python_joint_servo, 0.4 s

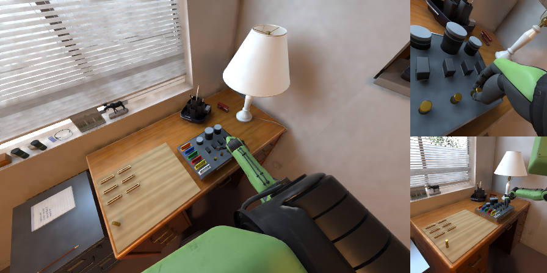R joints 4 24 76 -49 39, 494 -400 70, 2 -3 -100, 82 -57 3, 7, tips 15 36 125, 24 58 126, 7 59 125, -10 43 55. Torso joints 854. Base. Head -28 52. Camera 117 -36 842, 54 -29 -79, -47 -88 0
arm.servo_j([0.069, 0.421, 1.335, -0.859, 0.689])
arm.gripper.move(0.007)
arm.move_thumb(0.015, 0.036, 0.125)
arm.move_index(0.024, 0.058, 0.126)
arm.move_middle(0.007, 0.059, 0.125)
arm.move_ring(-0.010, 0.043, 0.055)
torso.move(0.854)
base.move(0.000, 0.000, 0.000)
head.move(-0.488, 0.907)

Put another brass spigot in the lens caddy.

arm.servo_j([0.075, 0.414, 1.301, -0.831, 0.684])
arm.gripper.move(0.000)
arm.move_thumb(0.017, 0.050, 0.120)
arm.move_index(0.022, 0.050, 0.123)
arm.move_middle(0.006, 0.053, 0.123)
head.move(-0.485, 0.907)
